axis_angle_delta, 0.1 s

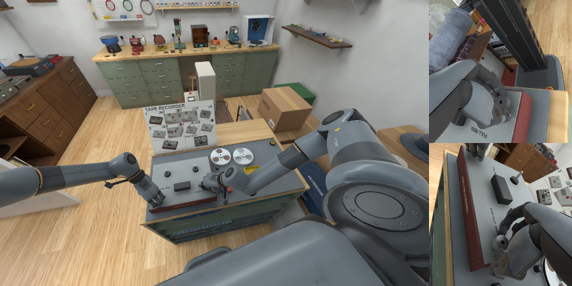R 405 -104 72, 0 0 -100, 74 67 0, 12, tips 18 26 107, 26 65 109, 6 44 75, -13 40 67. L 439 160 87, 0 0 -100, 83 55 0, 21, tips 16 -28 124, 25 -65 125, 6 -65 125, -14 -64 121. Base. Head -19 49. Camera 124 -26 753, 62 -22 -75, -33 -94 0

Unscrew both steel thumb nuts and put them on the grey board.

right position: 0.0 0.0 0.0; rotation: 0.16 0.07 0.98 0.4; gripper: 0.9; thumb: -0.1 0.2 0.0; index: -0.1 -0.5 0.0; middle: 0.0 0.0 0.0; ring: 0.0 0.0 0.0
left position: 0.0 0.0 0.0; rotation: 0.00 0.02 1.00 0.5; gripper: 1.7; thumb: 0.0 0.1 0.0; index: 0.0 0.2 0.0; middle: 0.0 0.6 0.0; ring: 0.1 0.6 -0.1
base: 0.0 0.0 0.0
